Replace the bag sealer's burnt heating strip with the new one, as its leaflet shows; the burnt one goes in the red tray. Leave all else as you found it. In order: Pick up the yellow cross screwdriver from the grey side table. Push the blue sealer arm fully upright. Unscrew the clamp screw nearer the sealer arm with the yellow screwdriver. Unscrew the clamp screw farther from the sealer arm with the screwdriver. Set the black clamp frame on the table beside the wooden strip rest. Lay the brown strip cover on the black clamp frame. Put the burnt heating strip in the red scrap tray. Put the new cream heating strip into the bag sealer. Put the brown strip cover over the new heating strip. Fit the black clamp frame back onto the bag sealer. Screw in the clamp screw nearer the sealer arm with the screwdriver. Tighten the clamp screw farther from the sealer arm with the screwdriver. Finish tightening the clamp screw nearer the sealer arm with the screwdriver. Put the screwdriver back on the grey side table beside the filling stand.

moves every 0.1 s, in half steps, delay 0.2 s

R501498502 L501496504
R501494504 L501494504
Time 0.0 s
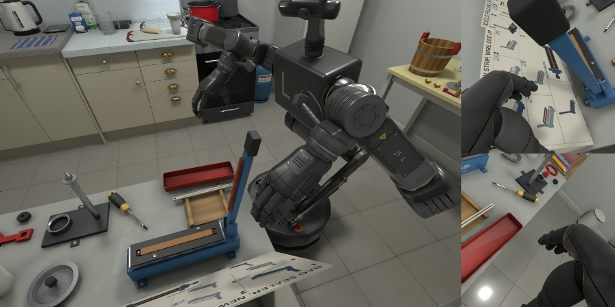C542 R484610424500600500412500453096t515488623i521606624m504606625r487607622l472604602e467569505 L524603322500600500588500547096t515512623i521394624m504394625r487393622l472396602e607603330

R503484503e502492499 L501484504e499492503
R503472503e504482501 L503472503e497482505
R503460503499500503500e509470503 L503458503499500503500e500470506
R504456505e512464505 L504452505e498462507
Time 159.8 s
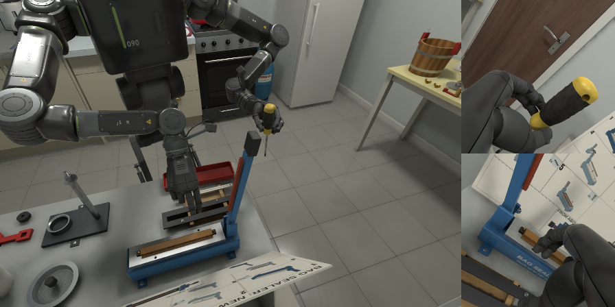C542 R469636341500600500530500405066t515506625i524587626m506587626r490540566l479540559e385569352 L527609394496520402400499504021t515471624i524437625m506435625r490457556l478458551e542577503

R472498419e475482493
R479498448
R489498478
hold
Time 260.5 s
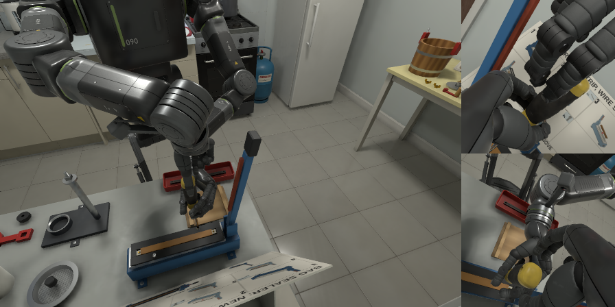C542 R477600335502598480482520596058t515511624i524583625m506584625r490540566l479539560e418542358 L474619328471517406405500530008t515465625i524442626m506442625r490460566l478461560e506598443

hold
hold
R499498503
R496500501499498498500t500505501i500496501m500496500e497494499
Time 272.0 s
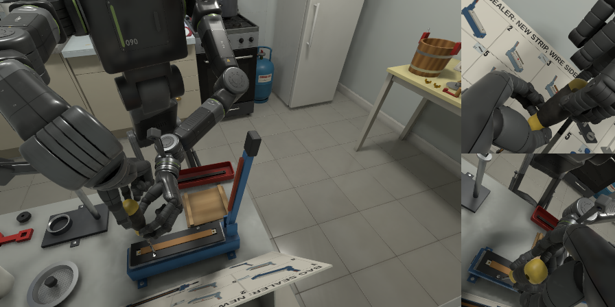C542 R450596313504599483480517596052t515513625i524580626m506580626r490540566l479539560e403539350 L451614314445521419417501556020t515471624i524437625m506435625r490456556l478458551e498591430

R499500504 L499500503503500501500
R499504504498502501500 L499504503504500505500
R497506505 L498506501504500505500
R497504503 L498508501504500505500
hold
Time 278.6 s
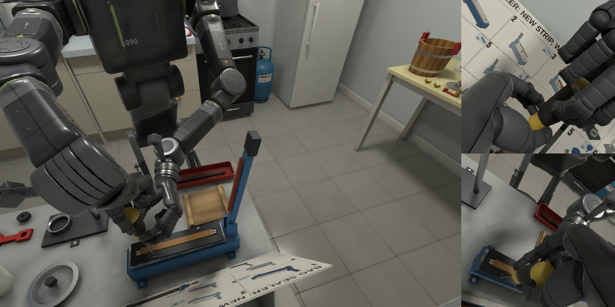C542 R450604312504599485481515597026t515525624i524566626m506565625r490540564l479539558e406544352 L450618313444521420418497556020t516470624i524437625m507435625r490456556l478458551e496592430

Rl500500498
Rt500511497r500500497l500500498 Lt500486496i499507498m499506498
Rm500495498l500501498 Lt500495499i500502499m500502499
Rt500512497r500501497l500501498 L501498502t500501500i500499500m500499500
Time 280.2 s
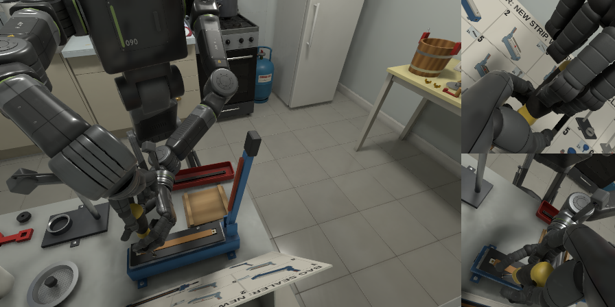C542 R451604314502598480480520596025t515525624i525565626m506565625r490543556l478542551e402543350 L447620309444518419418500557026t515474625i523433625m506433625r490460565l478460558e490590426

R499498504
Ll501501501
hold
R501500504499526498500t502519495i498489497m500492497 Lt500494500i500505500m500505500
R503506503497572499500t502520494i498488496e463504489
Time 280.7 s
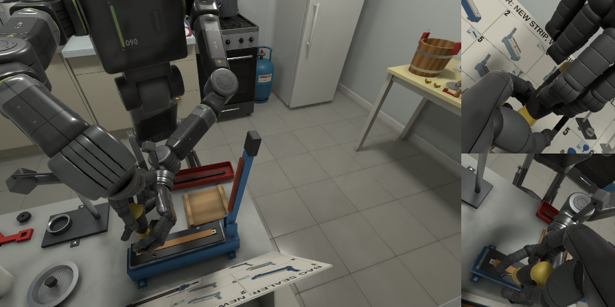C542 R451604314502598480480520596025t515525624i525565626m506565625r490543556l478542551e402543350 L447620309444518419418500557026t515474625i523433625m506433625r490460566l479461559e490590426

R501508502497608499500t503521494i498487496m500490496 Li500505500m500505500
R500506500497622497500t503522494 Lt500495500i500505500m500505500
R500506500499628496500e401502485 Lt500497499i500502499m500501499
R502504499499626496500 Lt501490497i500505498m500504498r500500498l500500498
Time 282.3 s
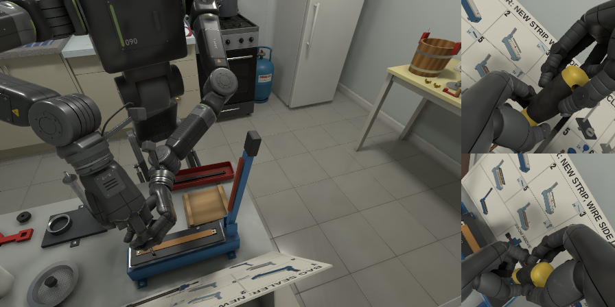C542 R451605314489599513555517418024t515525625i525563626m507564625r490543556l478542551e369533346 L447620309444518419417500556010t515466625i523442626m506442625r490460566l478461560e490590426

R497504503497624499500e573502498
R497504503497626499500 Lt500498499
R495504506498628501500
R495504506498626501500e576522508
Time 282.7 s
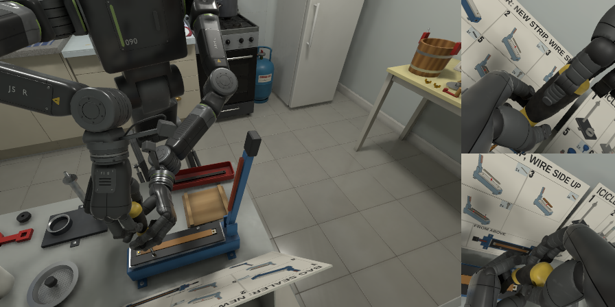C542 R451605314504599516478516404024t516525625i525564626m507564625r490543556l478542551e381534346 L447620309444518419418500557010t515466625i523442626m506442625r490460566l479461560e490590426

R498504507498628501500 L501498502
R498502507498626501500
R499502509500602500500e556522512
R500502506500554500500t503523493
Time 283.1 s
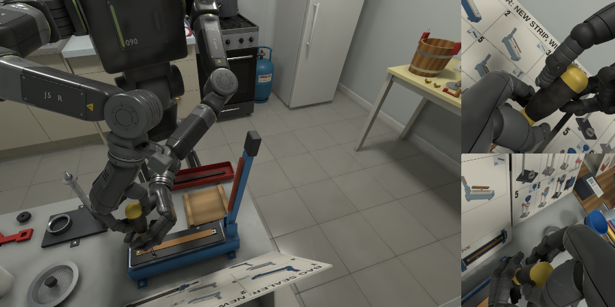C542 R450605314516599504408516464024t516525625i525564626m507564625r490543556l478542551e394539348 L447620309444518419417500556008t515465624i523442626m506442625r490460566l479461560e490590426

hold
hold
hold
R501498502500500500500
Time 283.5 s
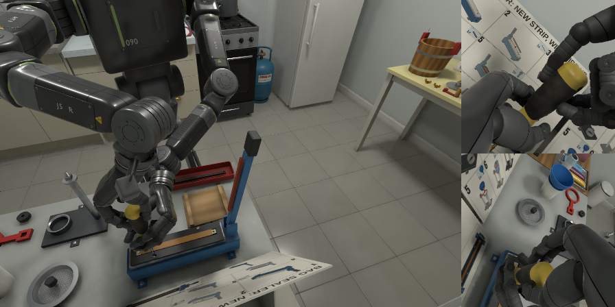C542 R450605314517599500402517487024t516525624i525564626m507564625r490543556l478542551e398539349 L447620309444518419418500557008t515465624i523442626m506442625r490460566l479461560e490590426

hold
hold
hold
hold
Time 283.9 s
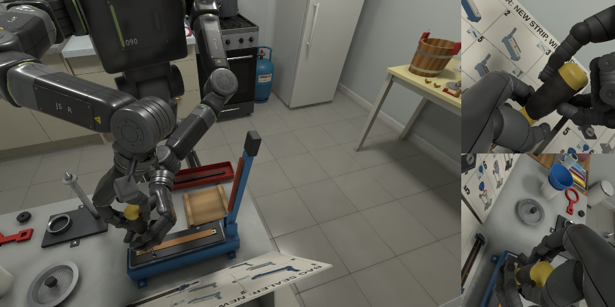C542 R450605314517599500402517487024t516525624i525564626m507564625r490543556l478542551e398539349 L447620309444518419418500557008t515465624i523442626m506442625r490460566l479461560e490590426

hold
R501498502
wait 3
R502500506500498500500t502519495i497490498m499493498
R502504508501494502500t501508498i499496499m500497499
R502504506501484502500t500499500i501500500m501500500
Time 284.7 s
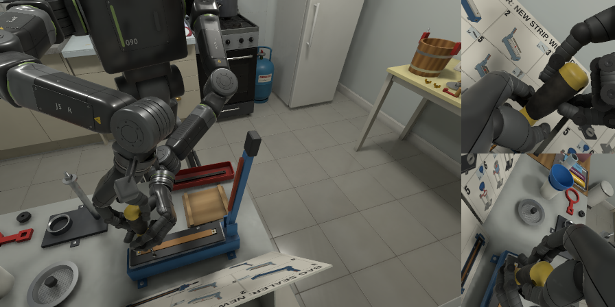C542 R450605314517599500402516486024t516525624i524565626m506564625r490543556l478542551e398539349 L447620309444518419418500557008t515465624i523442626m506442625r490460566l479461560e490590426

R501504504501470502500t500499500i501501500m500501500
R501498502501436502500t500499500i500502500m500502500 L501496502
R503492501501402502500t500499500i500503500m500503500e451474490
R503482501501382504500t500496500i500505500m500506500
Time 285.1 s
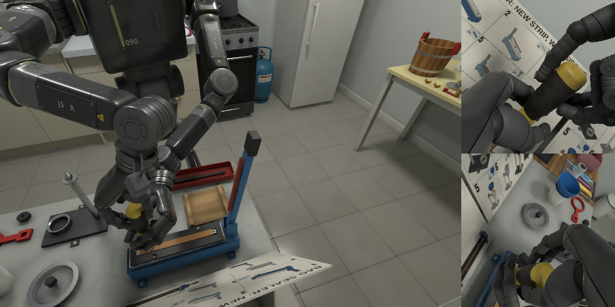C542 R451605314515599504407515465028t516522625i525566626m507566625r490543556l478542551e395539348 L447620309444518419418500557008t515465624i523442626m506442625r490460566l479461560e490590426

R503476503501378504500t500491500i499511500m500511500r500499502l500500503
R506474505502376506500t499486500i499515500m500515500r500498506l501498505e429474495
R506478506502378506500t499490500i499512499r500498504l500499503e434476498
R508480506502378506500t500496500r500499506l501498505e433486500
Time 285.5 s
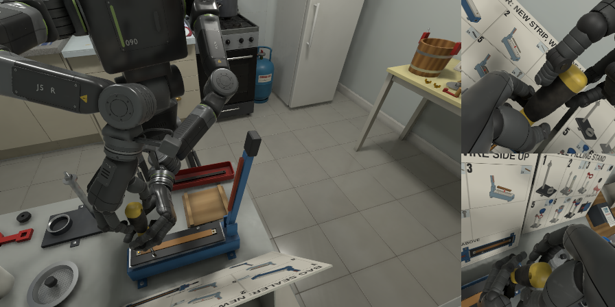C542 R451601315502599514473514405053t515512625i524579626m507580625r490541560l479541555e382533346 L447619309444518419417500557008t515465624i523442626m506442625r490460566l479461560e490590426

R506484506503380503500r500499505e435496501
R504492505503382503500t500501500e444502503
R503494503503386503500l500500502
R503498503503392503500r500500501
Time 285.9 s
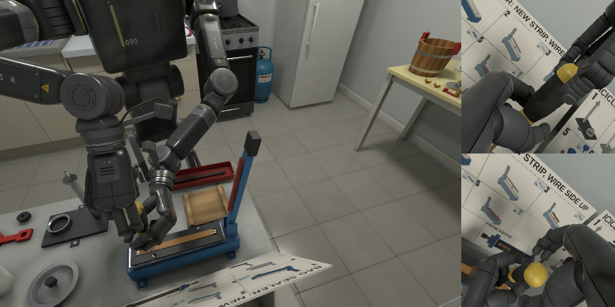C542 R451599315489599513542516411058t515510625i524583625m507583625r490540565l479539558e370531346 L447620309444518419418500557008t515465624i523442626m506442625r490460566l479461560e490590426

R503496503505398503500
R502500506505402503500
R501498504503402503500
R499498504503402503500
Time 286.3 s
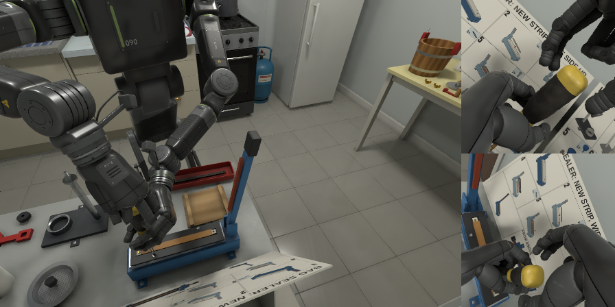C542 R451599315480598502593520469058t515510625i524583625m507583625r490540566l479539560e366534346 L447620309444518419417500557008t515465624i523442626m506442625r490460566l479461560e490590426

R500496506503396503500
R500498506503388503500
R500498506503382503500
R500498506504378505500
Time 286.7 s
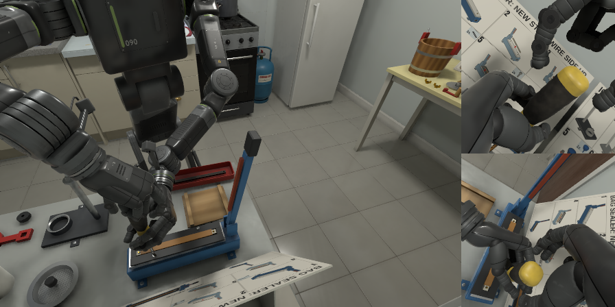C542 R451599315481597489589522539058t515510625i524583625m507583625r490540566l479539560e372540346 L447620309444518419417500557008t515465624i523442626m506442625r490460566l479461560e490590426

R500498506504378505500
R499498504504376505500e603494514
R497498505504376505500
R497494503502378506500
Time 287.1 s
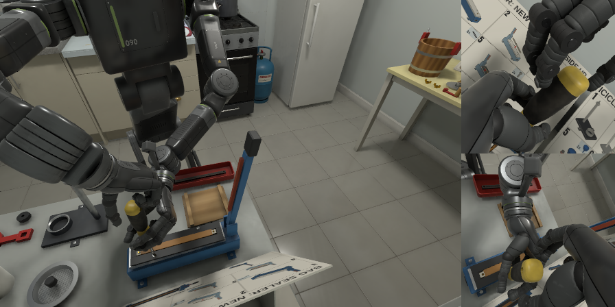C542 R452599315492598480529522593058t515510625i524583625m507583625r490540566l479539560e389543347 L447619309444518419417500556008t515465624i523442626m506442625r490460566l479461560e490590426

R497498503502412506500
R496496501499458504500
R496496501
R499496503498498501500
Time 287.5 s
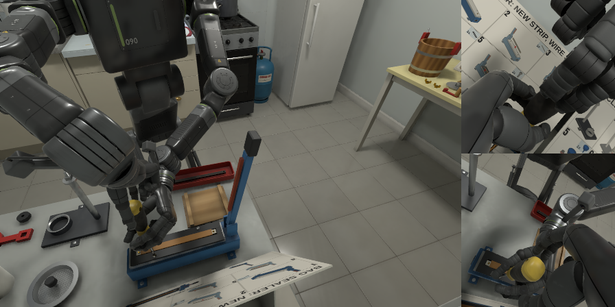C542 R452599315501598479480520596058t515510625i524583625m507583625r490540566l479539560e401541350 L447620309444518419418500557009t515465624i523442626m506442625r490460566l479461560e490590426

hold
hold
R492504507497496497500t500504500i499496500m499496500
R485510513494494494500t500505500i499495500m499495500e450498488
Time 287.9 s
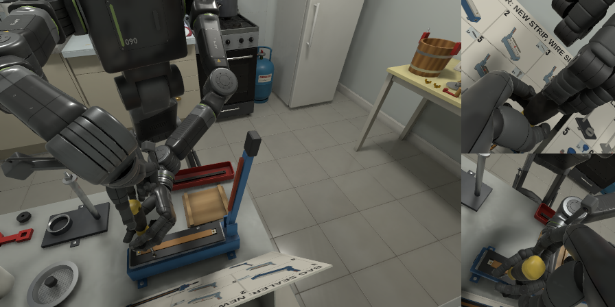C542 R452599315501598479480521596058t515510625i524583625m507583625r490540566l479539560e401541350 L447620309444518419418500557009t515465624i523442626m506442625r490460566l479461560e490590426

R485516511494496494500i500495500m500495500e457500490
R492514507t500504500i500495500m500495500
R499514504t500504500i500495500m500495500
R503512503500502500500t500504500i500495500m500495500
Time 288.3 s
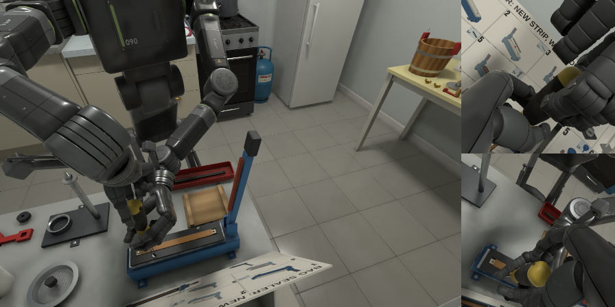C542 R449602316505597476478525594046t515516625i524577625m506577625r490540566l479539560e394541348 L447619309444518419418500557009t515465624i523442626m506442625r490460566l479461560e490590426

R503506503t500504500i500495500m500495500
R501502502500502500500t500504500i500495500m500495500
R499500503500502500500t500505500i500496500m500495500
Rt500505500i500496500m500495500
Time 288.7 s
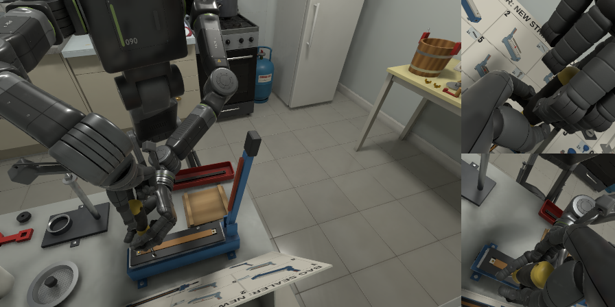C542 R450604316505597476479524595035t515520625i524570625m506570625r490540566l479539560e395543348 L447620309444518419417500557009t515465624i523442626m506442625r490460566l479461560e490590426

R499496504500502500500t500505500i500496500m500495500
R501496504500510500500t500501500i500496500m500499500
R504498501501550497500i500495500
R507498496503594497500t500507499i500499500m500497499
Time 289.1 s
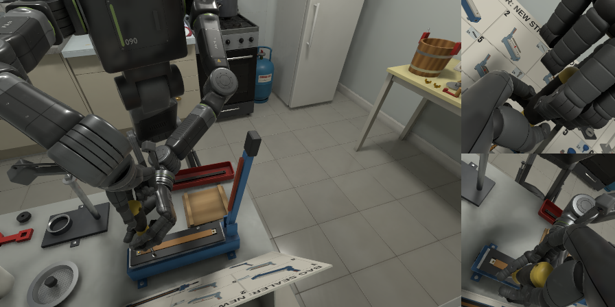C542 R449604316504597476482524595030t515523625i524567625m506568626r490540566l479539560e394543348 L447620309444518419418500557009t515465624i523442626m506442625r490460566l479461560e490590426

R508500491505620496500t501515497i499496499m500493498r500500498l500500498e453508492
R508500491505624496500t502522494i499494498m500489496r500500497e439502492
R506502494501626497500t502521494i499492498l501500497e425500494
R505504496499626498500t502521494i499491498m499488496r500500497e419500496
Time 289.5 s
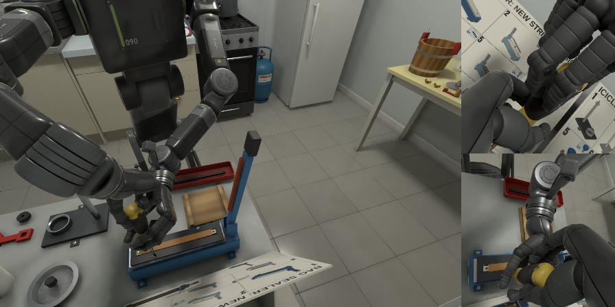C542 R450605315488598483559521578026t516525624i524565625m507567625r490540563l478539558e386544347 L447620309444518419417500556009t515465624i523442626m506442625r490460566l479461560e490590426

R502506499499620496500t501521494r500500497l501501498
R500506500497614497500l501500498e432484503
R498506501497606497500r500500497l500500498
R500506500497600497500
